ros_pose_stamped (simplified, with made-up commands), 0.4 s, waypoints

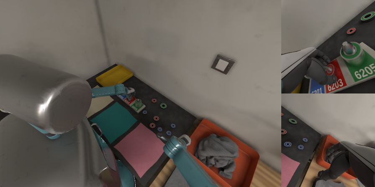R 470 -170 177, 0 0 -100, 100 0 0, 60, tips 15 9 124, 21 84 125, 4 84 125. L 473 363 34, 0 0 -100, -91 -42 0, 47, tips 15 -15 124, 21 -77 125, 4 -77 125. Base. Camera 156 -252 903, 36 54 -76, 84 -55 1
right_pose: {position: {x: 0.4699, y: -0.1699, z: 0.1772}, orientation: {x: -0.707, y: -0.707, z: 0.000, w: 0.000}}
right_gripper: {position: 0.0598}
right_thumb: {thumb_x: 0.0151, thumb_y: 0.0093, thumb_z: 0.1244}
right_index: {index_x: 0.0211, index_y: 0.0841, index_z: 0.1254}
right_middle: {middle_x: 0.0042, middle_y: 0.0841, middle_z: 0.1251}
left_pose: {position: {x: 0.4732, y: 0.3633, z: 0.0336}, orientation: {x: 0.844, y: -0.537, z: -0.003, w: 0.000}}
left_gripper: {position: 0.0470}
left_thumb: {thumb_x: 0.0146, thumb_y: -0.0153, thumb_z: 0.1242}
left_index: {index_x: 0.0215, index_y: -0.0772, index_z: 0.1255}
left_middle: {middle_x: 0.0035, middle_y: -0.0773, middle_z: 0.1254}
base: {forward: 0.0000, left: 0.0000, turn_left: 0.000}

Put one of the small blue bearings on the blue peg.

right_gripper: {position: 0.0599}
right_thumb: {thumb_x: 0.0148, thumb_y: 0.0088, thumb_z: 0.1242}
right_index: {index_x: 0.0210, index_y: 0.0838, index_z: 0.1252}
right_middle: {middle_x: 0.0042, middle_y: 0.0839, middle_z: 0.1251}
left_pose: {position: {x: 0.4733, y: 0.3634, z: 0.0446}, orientation: {x: 0.844, y: -0.537, z: -0.003, w: 0.000}}
left_gripper: {position: 0.0460}
left_thumb: {thumb_x: 0.0151, thumb_y: -0.0153, thumb_z: 0.1242}
left_index: {index_x: 0.0214, index_y: -0.0780, index_z: 0.1254}
left_middle: {middle_x: 0.0045, middle_y: -0.0769, middle_z: 0.1254}
base: {forward: -0.0001, left: 0.0000, turn_left: 0.000}
